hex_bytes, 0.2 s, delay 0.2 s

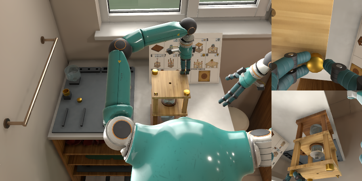R 355 839 764, -51 84 19, -35 0 -94, 126, tips 0 -75 146, 12 74 147, -12 74 147. L 195 863 924, 1 100 -1, -3 1 100, 19, tips 0 18 145, 12 -17 146, -12 -19 147. Base. Camera 1971, -3 74 68, 100 4 0

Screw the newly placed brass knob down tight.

8008008008008008000008008008008008008008008008007FA80C7FB80B7FBD38F83800800800800800800800800800800800800
